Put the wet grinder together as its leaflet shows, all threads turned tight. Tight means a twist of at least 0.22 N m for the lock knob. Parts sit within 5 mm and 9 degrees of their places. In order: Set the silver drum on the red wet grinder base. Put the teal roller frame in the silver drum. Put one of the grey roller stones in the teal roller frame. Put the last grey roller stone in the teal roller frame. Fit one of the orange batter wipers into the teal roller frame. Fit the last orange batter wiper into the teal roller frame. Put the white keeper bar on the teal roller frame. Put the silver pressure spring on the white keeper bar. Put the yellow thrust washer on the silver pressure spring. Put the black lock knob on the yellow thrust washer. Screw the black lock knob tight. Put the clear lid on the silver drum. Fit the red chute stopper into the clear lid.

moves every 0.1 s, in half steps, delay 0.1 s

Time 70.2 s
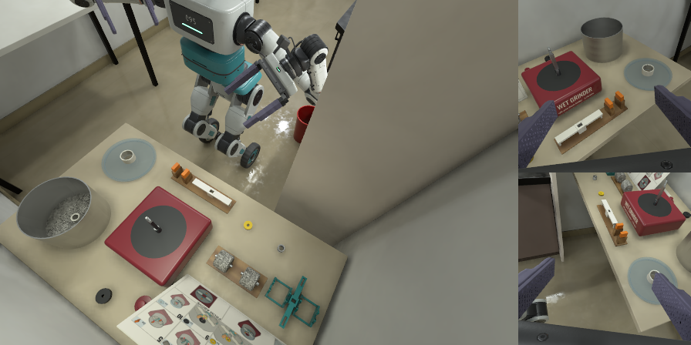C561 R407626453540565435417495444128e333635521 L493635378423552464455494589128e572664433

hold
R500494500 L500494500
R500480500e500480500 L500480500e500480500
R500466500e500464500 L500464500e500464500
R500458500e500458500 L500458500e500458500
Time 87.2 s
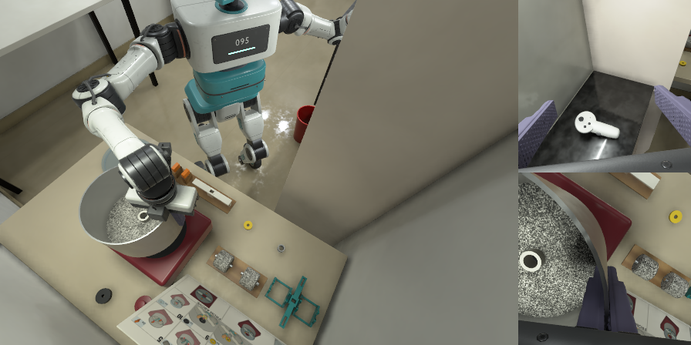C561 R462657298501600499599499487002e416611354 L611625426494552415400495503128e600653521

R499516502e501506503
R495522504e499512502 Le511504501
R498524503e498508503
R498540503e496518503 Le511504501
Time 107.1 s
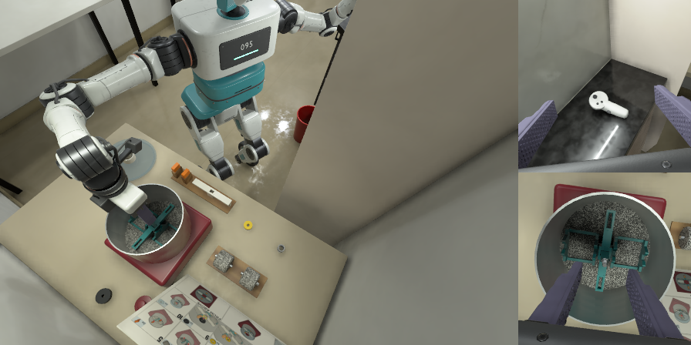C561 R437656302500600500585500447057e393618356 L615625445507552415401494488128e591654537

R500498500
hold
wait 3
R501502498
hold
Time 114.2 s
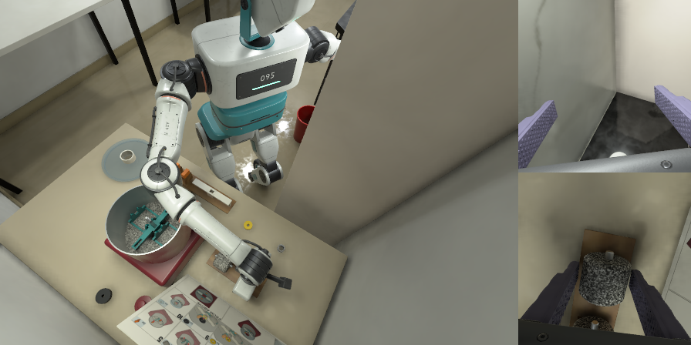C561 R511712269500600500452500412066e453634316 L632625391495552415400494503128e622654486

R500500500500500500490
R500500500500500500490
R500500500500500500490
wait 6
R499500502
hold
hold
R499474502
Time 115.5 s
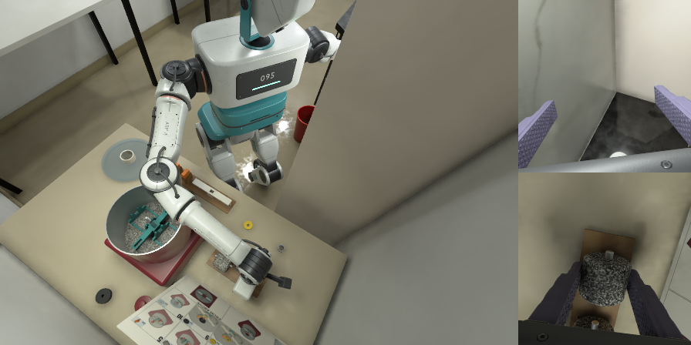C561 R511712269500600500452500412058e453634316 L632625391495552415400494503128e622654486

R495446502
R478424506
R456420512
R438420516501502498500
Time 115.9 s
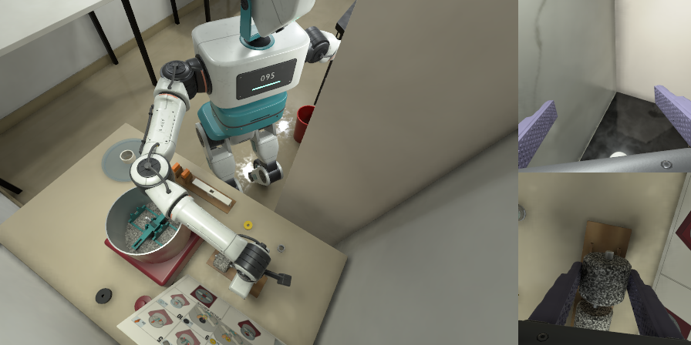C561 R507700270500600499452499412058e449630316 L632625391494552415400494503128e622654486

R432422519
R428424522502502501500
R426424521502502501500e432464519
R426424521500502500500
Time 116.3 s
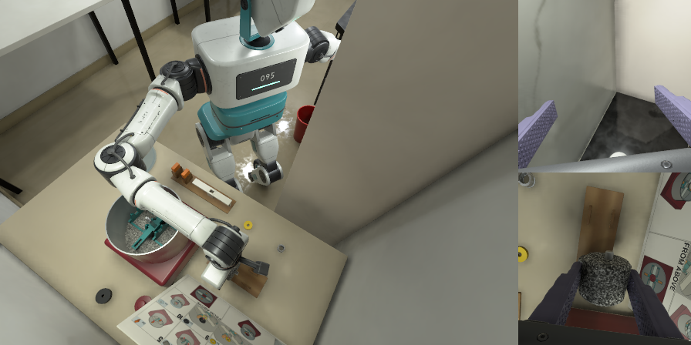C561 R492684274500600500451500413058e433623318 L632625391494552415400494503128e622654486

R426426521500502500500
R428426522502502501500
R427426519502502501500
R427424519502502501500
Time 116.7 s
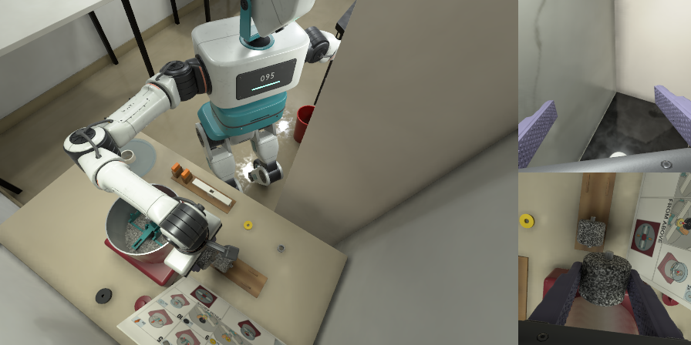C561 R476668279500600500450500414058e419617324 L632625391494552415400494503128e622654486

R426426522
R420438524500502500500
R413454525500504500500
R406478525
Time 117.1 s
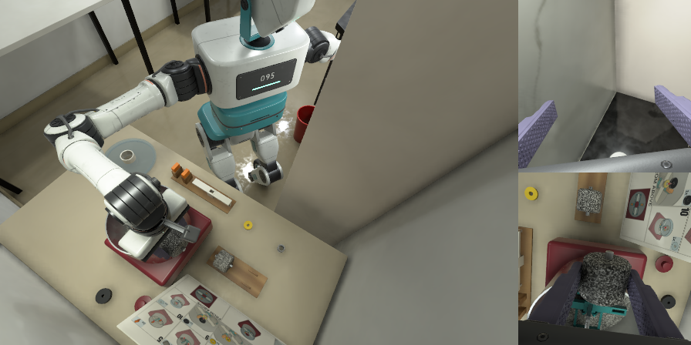C561 R462655283501600499449500414058e409615330 L632625391494552415400494503128e622654486

R406498525502502501500
R424512521
R446514515
R473508508
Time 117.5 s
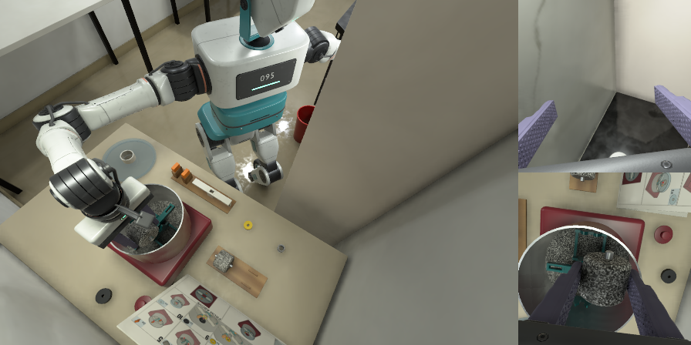C561 R441654289501600500447500415058e397619339 L632625391494552415400494503128e622654486

hold
hold
hold
R500498500
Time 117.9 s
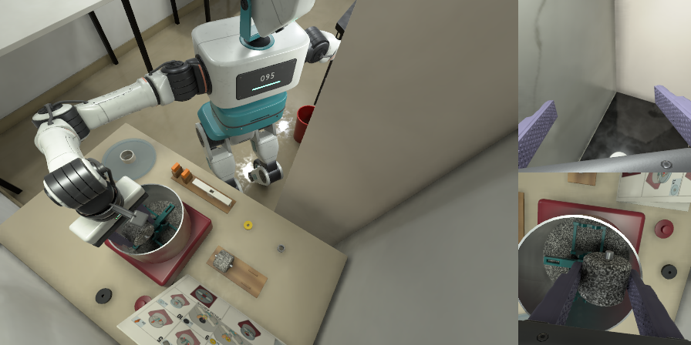C561 R439655290500600500447500415058e395620341 L632625391494552415400494503128e622654486

R509500508
R528504520500502500500
R537512528
R537526528
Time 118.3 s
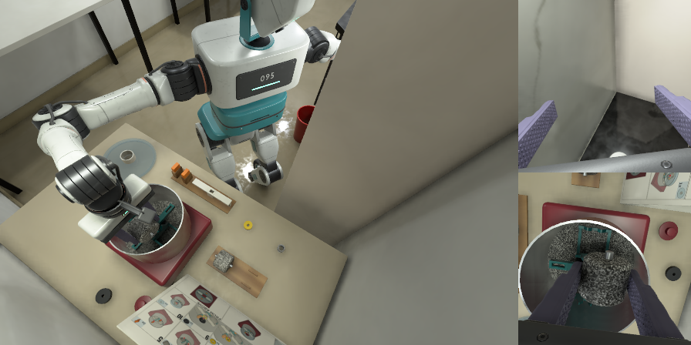C561 R443656292500600500446500416058e395620341 L632625391495552415400494503128e622654486

R526546519
R511562509
R502568501
R500564500
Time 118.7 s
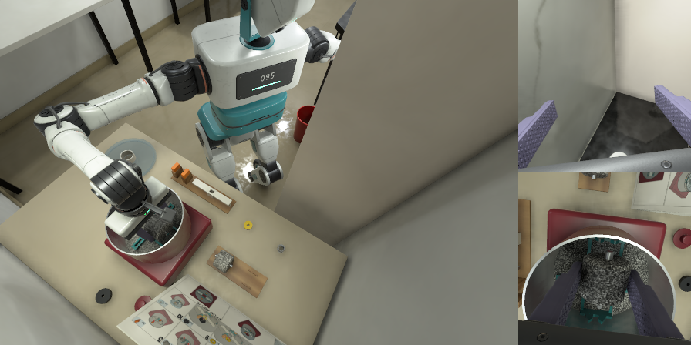C561 R447668295500600500446500416058e394622342 L632625391494552415400494503128e622654486

R500552500
R499538502
R500530500
R500526500
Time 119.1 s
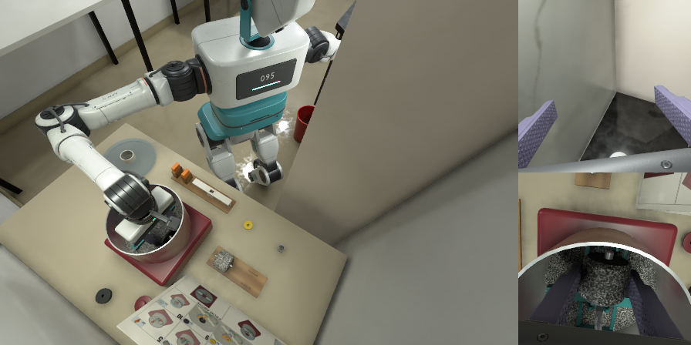C561 R447679295500600500446500416058e392624344 L632625391494552415400494503128e622654486

R500526500
R499526502
R500526500
R500526500
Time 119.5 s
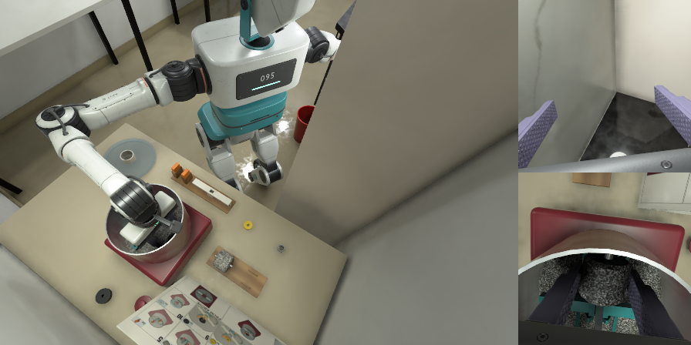C561 R447684295500600500446500416058e391625345 L632625391495552415400494503128e622654486

R500518500
hold
R500500500
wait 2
R500502500500500500517
hold
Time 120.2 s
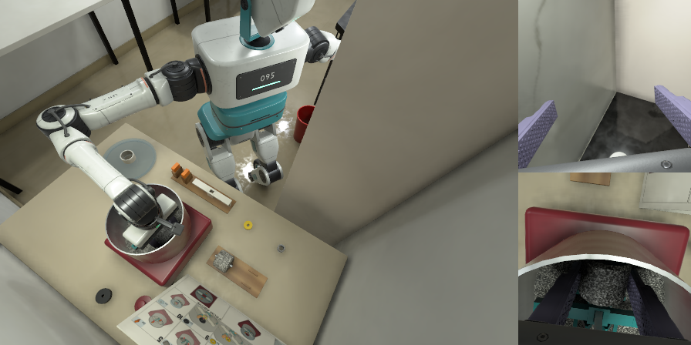C561 R447688295500600500446500416058e391626345 L632625391495552415400494503128e622654486

hold
hold
hold
hold
R500486500
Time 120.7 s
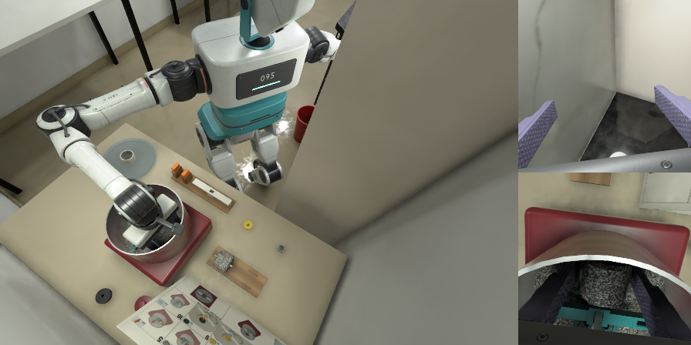C561 R447689295500600500446500416075e391626345 L632625391494552415400494503128e622654486

R500458500
R502430501498500499510
R500412500e507482495
R503402499e515476485
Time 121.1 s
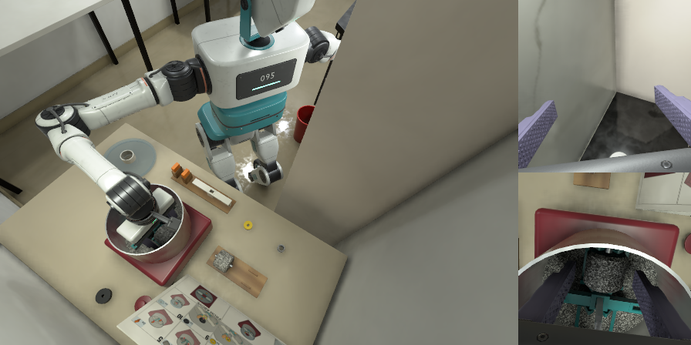C561 R447680295500600500446500416075e391625345 L632625391495552415400494503128e622654486

R505396498e521472479
R525404493
R556426481
R585464472
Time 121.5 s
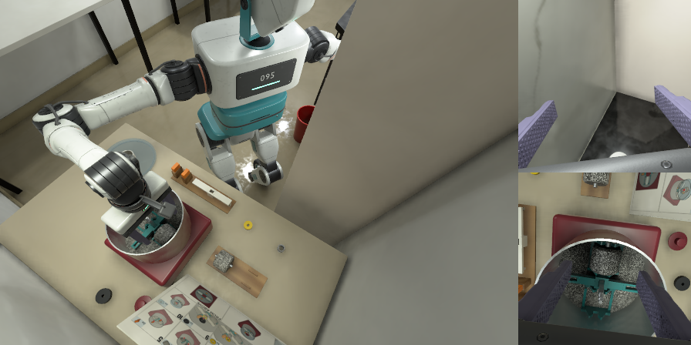C561 R451657294501600499446500416085e396619340 L632625391495552415400494503128e622654486

R597504465
R591540468
R575570473
R561590477
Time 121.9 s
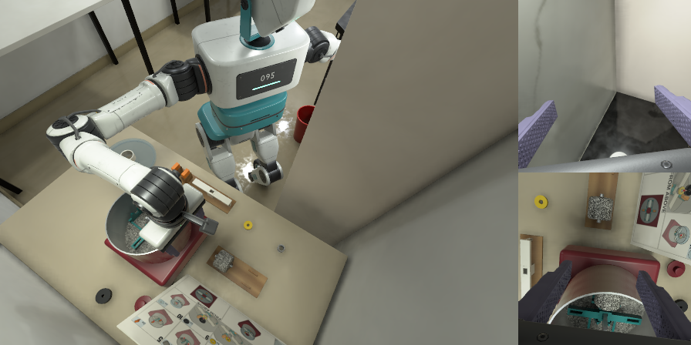C561 R470659287500600500446500416085e410615329 L632625391495552415400494503128e622654486

R555598480
R551600483
R551600483
R546588484
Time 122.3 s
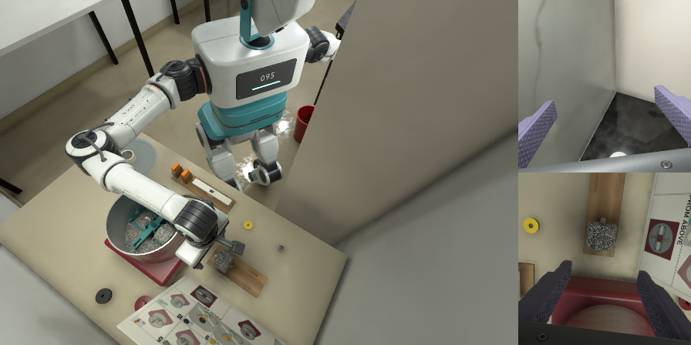C561 R482680283500600500446500416085e418620324 L632625391495552415400494503128e622654486

R535570487e530516487
R521544491
R509518496
hold
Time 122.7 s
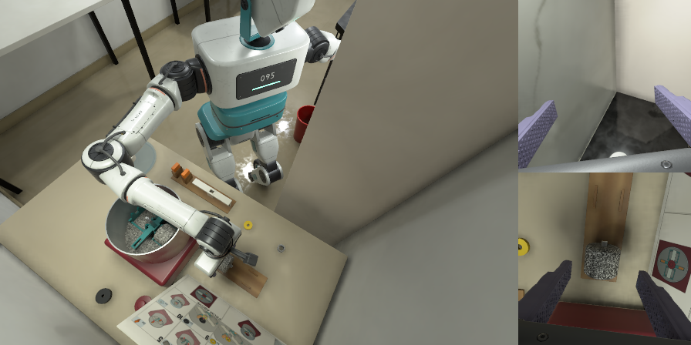C561 R489693281500600500446500416085e425624321 L632625391495552415400494503128e622654486

R500500500500500500500
hold
hold
R500516504500496500500
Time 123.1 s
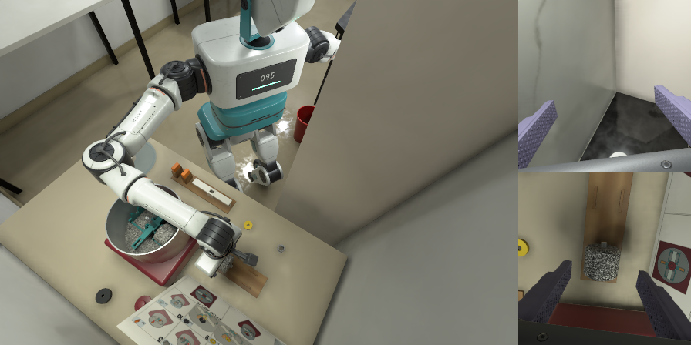C561 R489694281500600500446500416085e425625321 L632625391495552415400494503128e622654486

R501536507500492500500
R501548507500492500500
R500550504500494500500
R499550502
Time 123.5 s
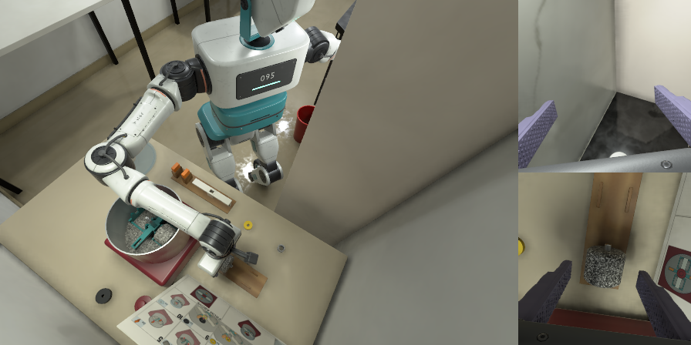C561 R489700282500600500450500413085e425627321 L632625391495552415400494503128e622654486

R500546500
R500538500
R500526500
R500514500
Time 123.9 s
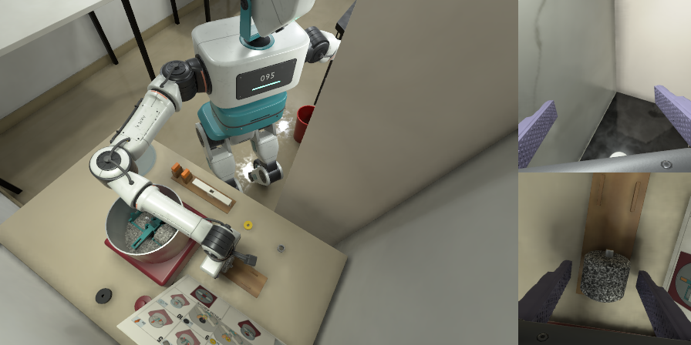C561 R489711282500600500451500413085e426631320 L632625391495552415400494503128e622654486

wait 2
R500500500500500500460
R500500500500500500460
R500500500500500500460
hold
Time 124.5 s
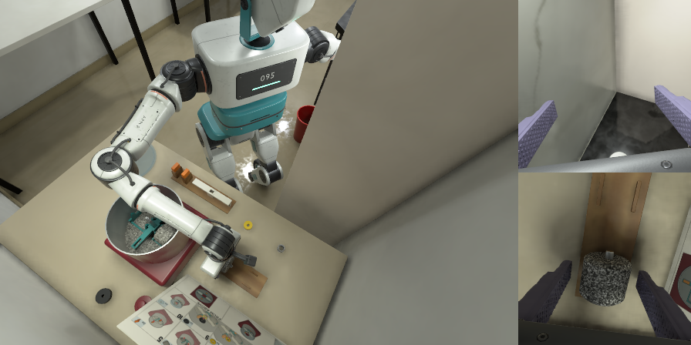C561 R489712282500600500451500413085e426632320 L632625391495552415400494503128e622654486

R500500500500500500460
R500500500500500500490
R500500500500500500490
R500500500500500500490
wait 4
R500472500
R500442500
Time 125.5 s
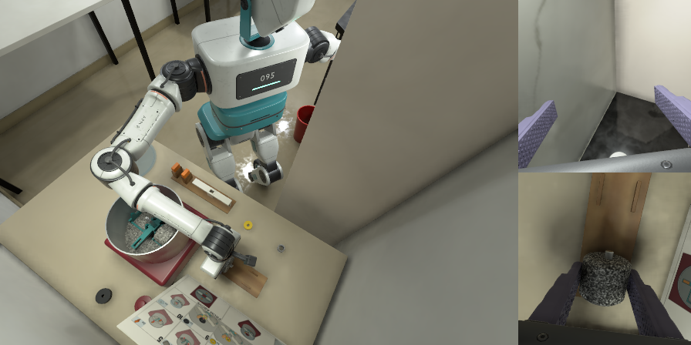C561 R489712282500600500451500413058e426632320 L632625391494552415400494503128e622654486

R503412499
R502396501
R500388500
R500390500e504458500
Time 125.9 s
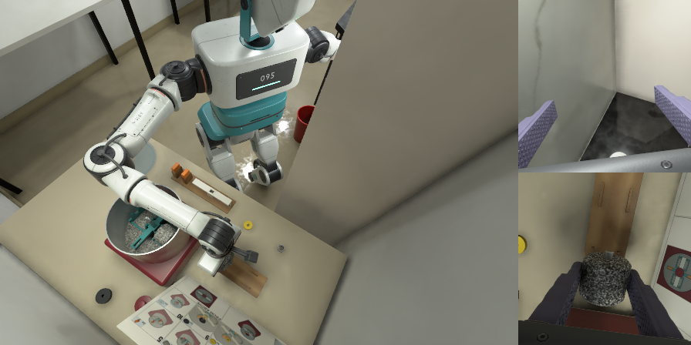C561 R489698282500600500451500413058e425626321 L632625391495552415400494503128e622654486

R500392500e509454500
R502392501
R502392501
R500396500
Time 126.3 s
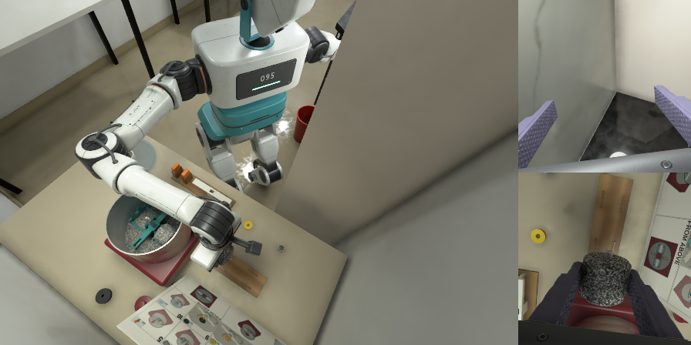C561 R489675282500600500451500413058e426617321 L632625391495552415400494503128e622654486

R500414500
R500438500e511466504
R500466500e504478505
Re501490503
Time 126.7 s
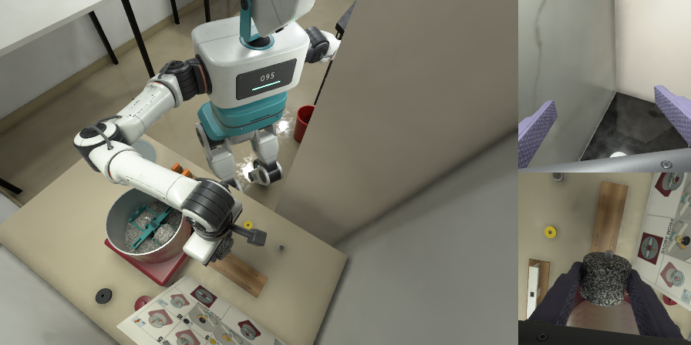C561 R489653282500600500451500413058e429609321 L632625391495552415400494503128e622654486

hold
hold
B499500501
B493500506
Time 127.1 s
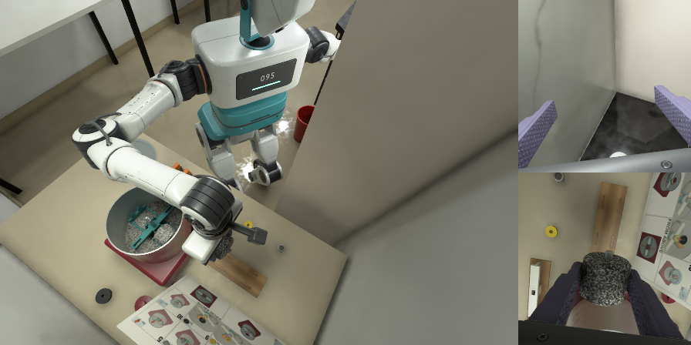C561 R489652282500600500451500413058e429608322 L632625391494552415400494503128e622654486

B483500516
B470499528
R502494505 L499498506 B459498539
L499498506 B450498548
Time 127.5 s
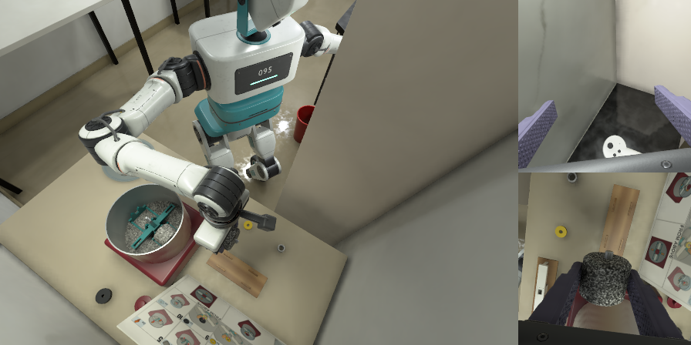C561 R494652289500600500457500410058e431608324 L630625407500552415400494497128e616654497

R502496501 B443498555
B438497559
L498498503 B436496561
B437496561
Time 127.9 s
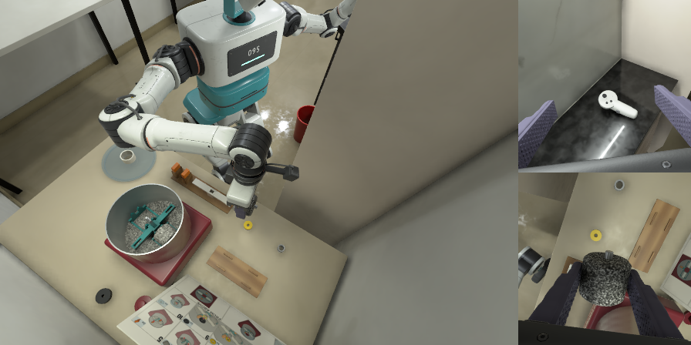C561 R504652309500600500470500405058e437608335 L620625445512552415402494482128e591654536

L500500500 B439496559
B444497555
B451498548
B460499539
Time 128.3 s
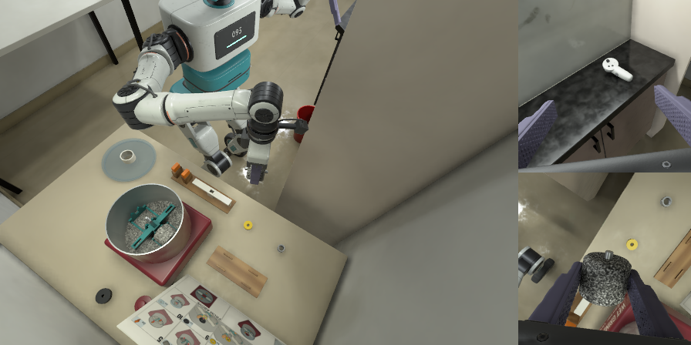C561 R511652337500600500490500401058e441608348 L599625494529552419407494463128e556654572

L502502497 B471499528
R499500497 B483499516
R497500496 L501502494 B495500504
R499500497 B503500490
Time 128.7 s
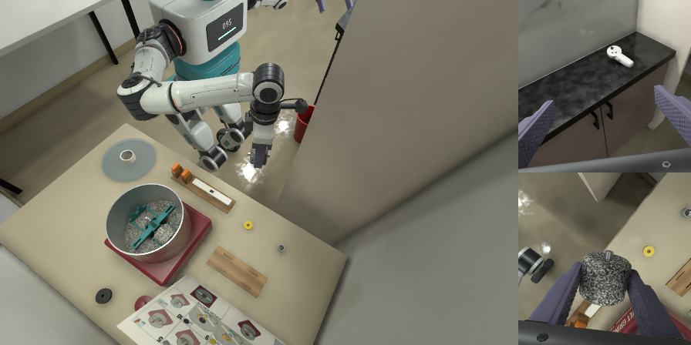C561 R512652347500600500497500400058e441608355 L588625510535552422410494457128e536654589

B508500476
R498498499 L501500498 B512500461
B515499449
L502500497 B517499439
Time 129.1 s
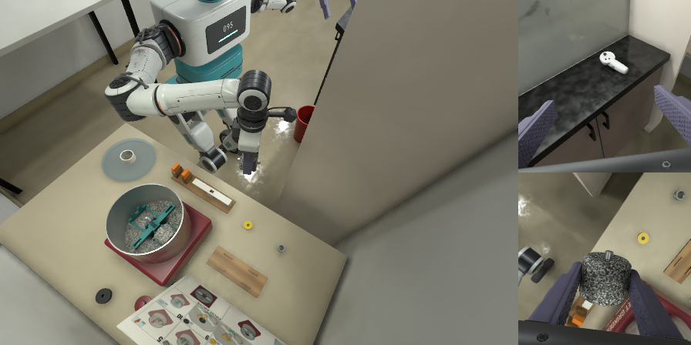C561 R505652342500600500490500400058e435608354 L592625499529552420407494463128e545654581

R498498499 B519499432
B520499428
B520498429
B519498433
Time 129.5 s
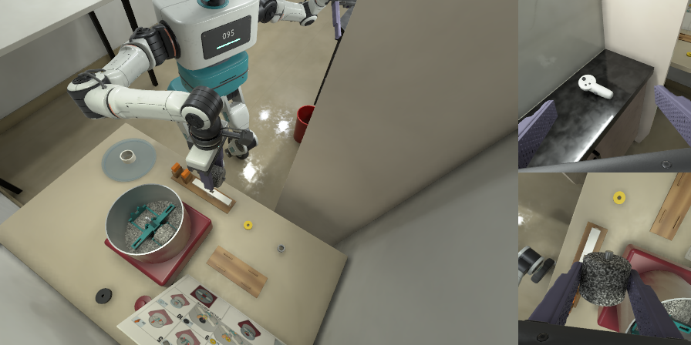C561 R481652328500600500471500404058e415608355 L599625464512552415402494482128e569654555

B517499439
B515500449
B511500461
B507500476
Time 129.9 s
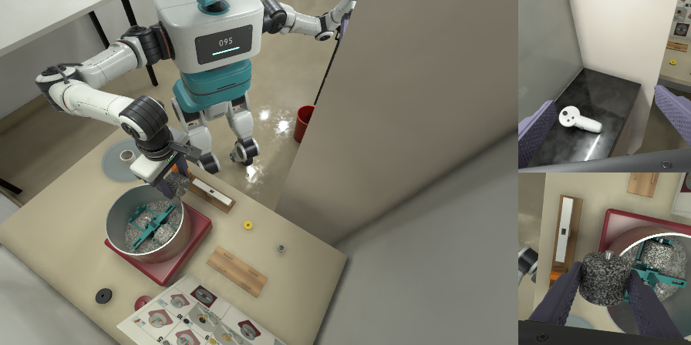C561 R457652320500600500453500412058e397608359 L598625432496552415400494501128e586654528

R502496501 L500498504 B503500490
R503496502
hold
L499500502
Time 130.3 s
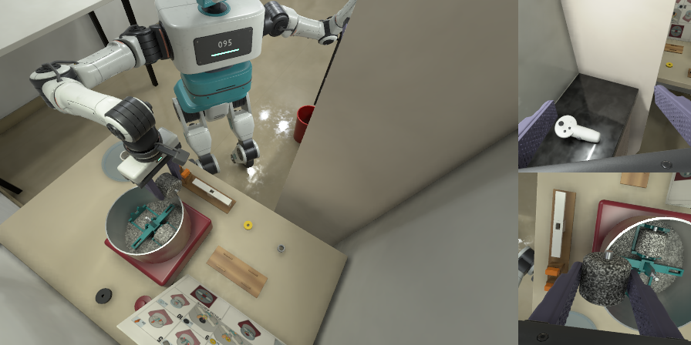C561 R452652319500600500449500414058e393608360 L597625425493552415400494505128e589654520

R500498500
hold
hold
R482500492
R461502483500502500500
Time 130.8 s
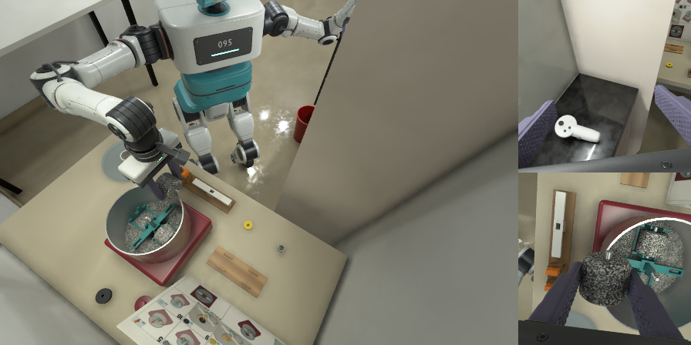C561 R452652319500600500449500414058e393608360 L597625426493552415400494505128e589654520

R439504473
R428506469500502500500
R425506467500504500500
R426506468
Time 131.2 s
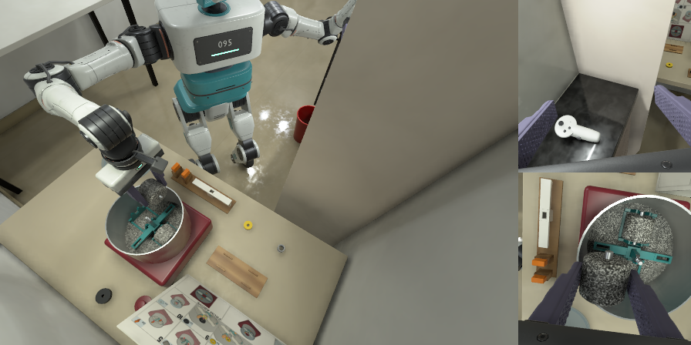C561 R441654314500600500448500414058e387610362 L597625425493552415400494505128e589654520

R441504474
R460502482499502502500
R480500491
hold
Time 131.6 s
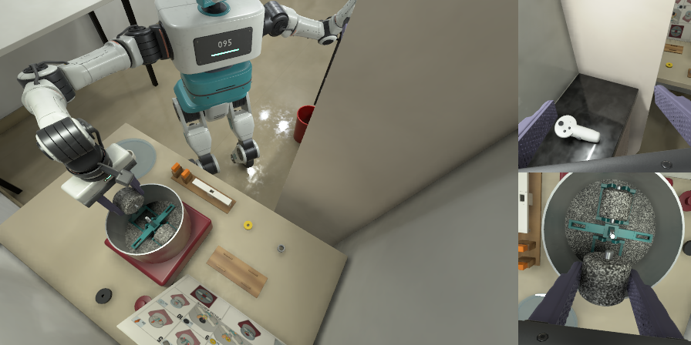C561 R428655309500600500447500415058e383612364 L597625425493552415400494505128e589654520

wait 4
R502496501
hold
hold
hold
R499520502500502500500
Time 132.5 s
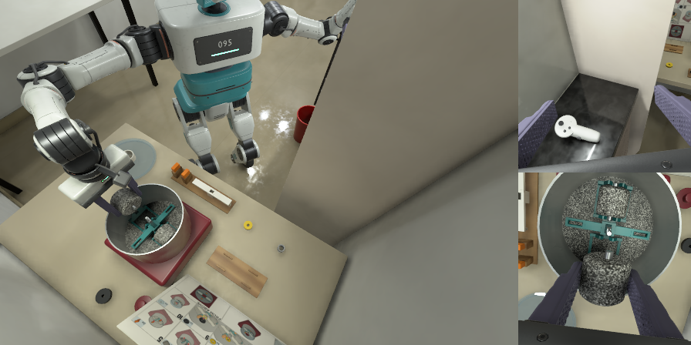C561 R427655308500600500447500415058e382612364 L597625425493552415400494505128e589654520

R497546505501504498500
R497564505501504498500
R499568502
R500566500
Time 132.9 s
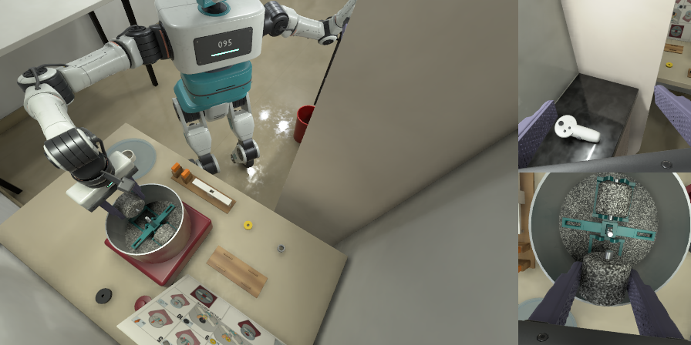C561 R427664309500600500445500417058e380615365 L597625425493552415400494505128e589654520

R500558500
R500544500
R502532501e497504501
R502526501
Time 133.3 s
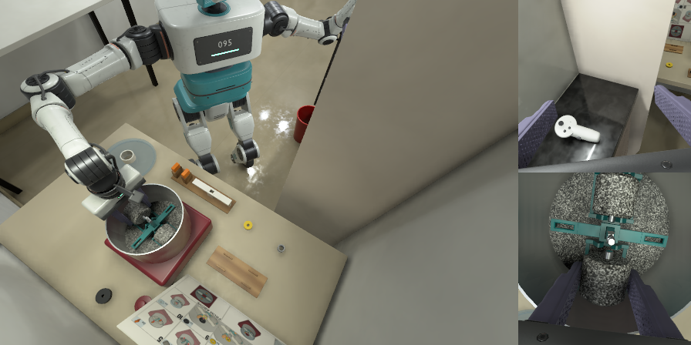C561 R427676309500600500445500417058e378620365 L597625425493552415400494505128e589654520

R500524500
R499526502
R499526502
R500526500
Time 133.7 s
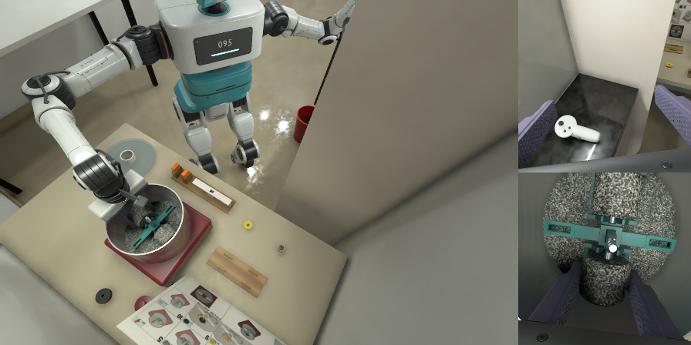C561 R427684309501600500445500417058e377621365 L597625425493552415400494505128e589654520

R500522500
R500512500
R500502500
hold
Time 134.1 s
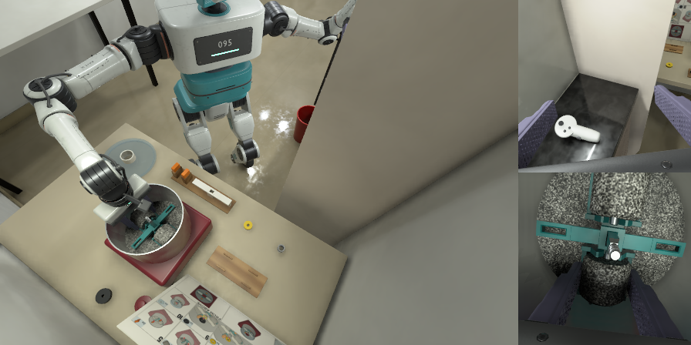C561 R427688309501600500445501417058e377623365 L597625425493552415400494505128e589654520

hold
R500502500500500500517
hold
hold
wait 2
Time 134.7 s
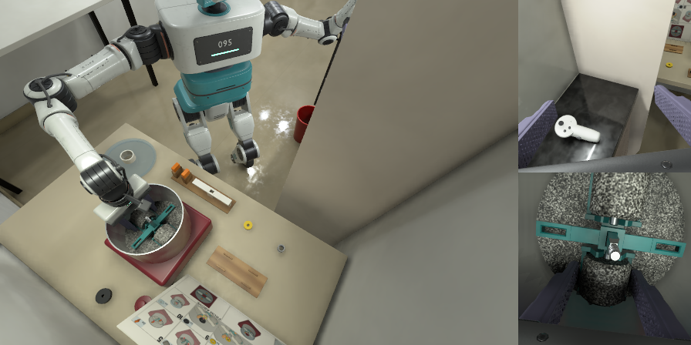C561 R427689309501600500445501417075e377623365 L597625426493552415400494505128e589654520

hold
R500484500
R500458500
R500434500500504500460
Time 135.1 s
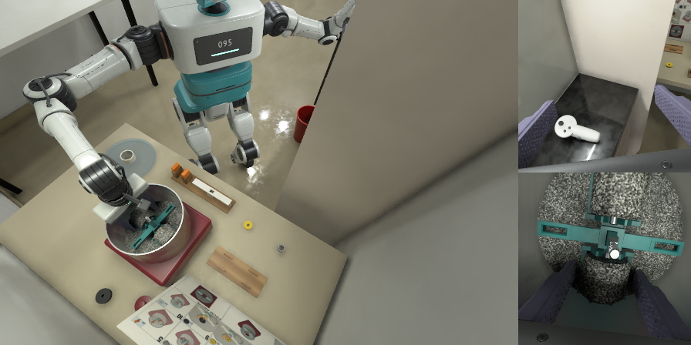C561 R427688309500600500445501417074e377623365 L597625425493552415400494505128e589654520

R500420500500510500460
R500418500500518500460
R501424503500528500462
R500438512499536502500
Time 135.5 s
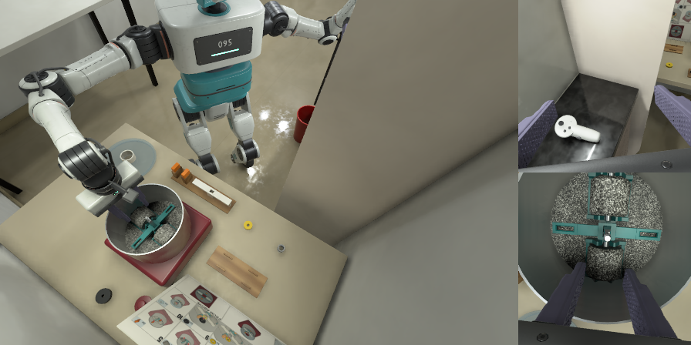C561 R427669309501600500436500423039e378618365 L597625426493552415400494505128e589654520

R500454525501538503500
R501470539502536501500e484486512
R503484557500536500500
R501496567500538500500
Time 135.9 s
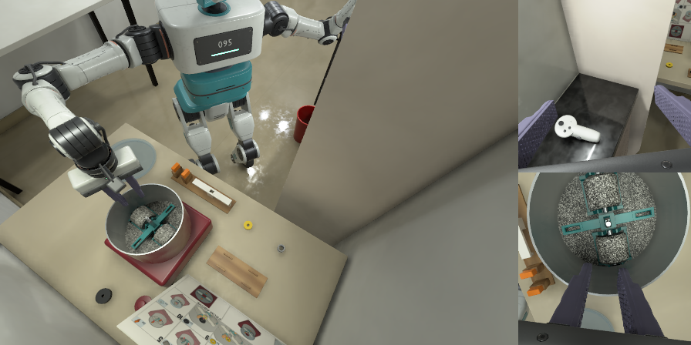C561 R427660315500600500418500443034e377614366 L597625425493552415400494505128e589654520

R502500570501538498500
R505502569503538499500
R508508567503538499500
R514518561502536501500
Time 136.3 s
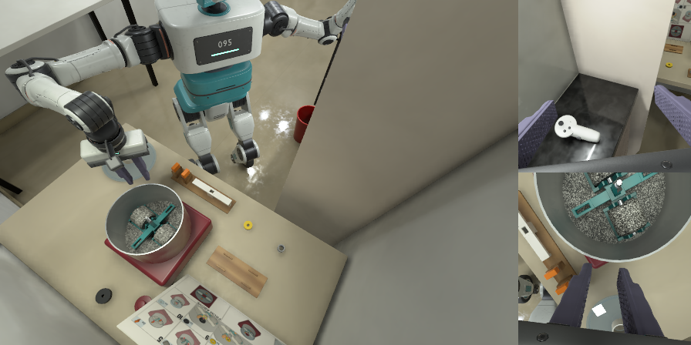C561 R428660329500600499406500466034e369616371 L597625426493552415400494505128e589654520

R518528554502536501500
R524538548503538499500
R528546541501538498500
R531550535500538500500
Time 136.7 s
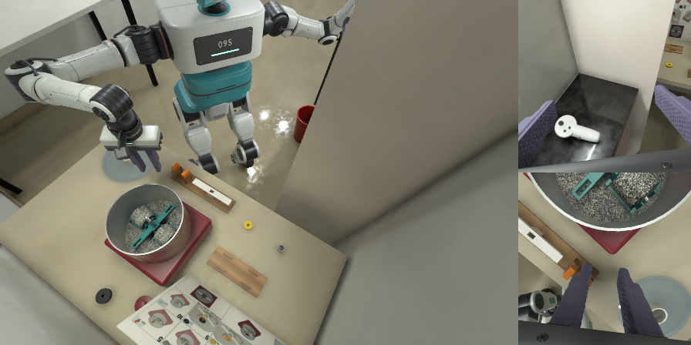C561 R432667342500600500400500497034e367618373 L597625426493552415400494505128e589654520

R533552535500538500500
R533552535501538498500
R533552535501536498500e512502491
R533554535501536498500
